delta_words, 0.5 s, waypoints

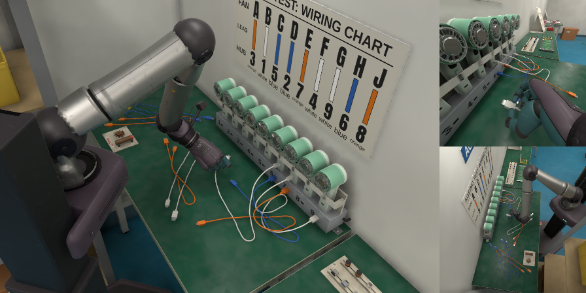R 28 847 897, 47 81 35, 60 0 -80, 4, tips 18 32 107, 18 59 109, 6 45 63, -10 42 56, -22 41 51. Base. Camera 901, 1 66 75, 100 -1 0

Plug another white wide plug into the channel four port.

R right 40 down 38 away 32 tipaway 1 cw 5 tipright 1 close 4t502518490i504482488m500500501r500500500l501499500 B500500500
